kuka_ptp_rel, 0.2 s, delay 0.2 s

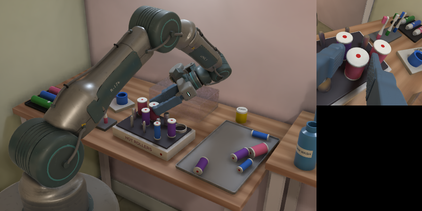R joints 4 58 73 37 98 30, 560 109 99, -58 64 -50, 73 69 3, 41. Torso joints 112. Base. Camera -367 -624 780, 68 53 -51, 60 -80 -2

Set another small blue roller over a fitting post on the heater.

PTP_REL {A1 0.96, A2 -0.66, A3 -2.34, A4 -0.01, A5 2.68, A6 1.56}
